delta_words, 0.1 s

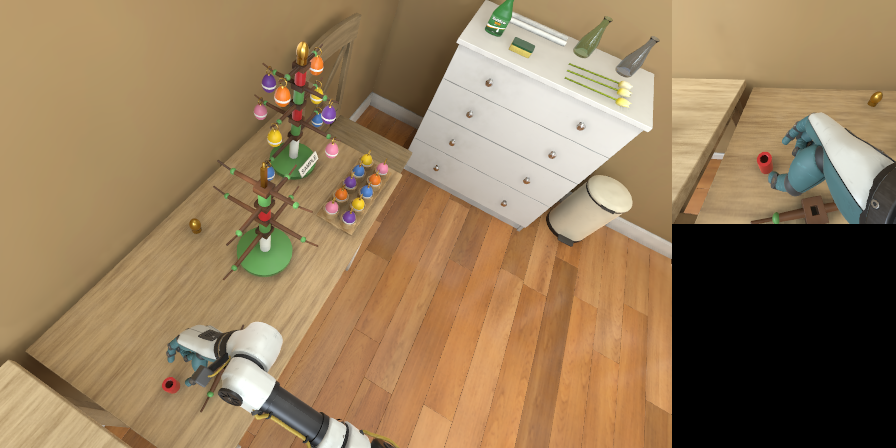R -191 829 128, -40 82 -42, -71 1 70, 30, tips 15 15 124, 15 78 126, 6 43 74, -10 40 66, -21 39 60. Base. Camera 904, 14 84 52, 99 -16 0

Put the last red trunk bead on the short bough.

R left 10 down 20 near 11 tipaway 0 open 1t500500500i500500500m500500500l500500500 B500500500
